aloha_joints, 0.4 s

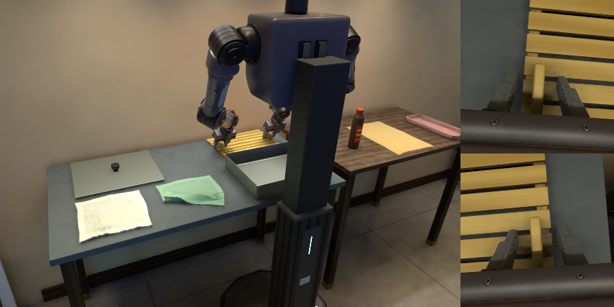R joints 32 39 -63 64 -21 -27 76, 586 -283 855, 50 1 -87, 3 -100 0, 50. L joints 25 2 -52 54 6 -49 49, 578 16 856, 50 2 -86, 3 -100 0, 50. Torso joints 945. Base. Camera -914 697 1630, 80 -40 -45, -44 -90 2
[0.435, 0.036, -0.903, 0.936, 0.097, -0.856, 0.854, 0.46, 0.562, 0.672, -1.091, 1.109, -0.367, -0.470, 1.330, 0.45, 0.945, 0.000, 0.000, 0.000]

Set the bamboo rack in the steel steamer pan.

[0.437, 0.033, -0.900, 0.930, 0.094, -0.857, 0.853, 0.00, 0.564, 0.670, -1.089, 1.103, -0.372, -0.466, 1.329, 0.01, 0.945, 0.000, 0.000, 0.000]
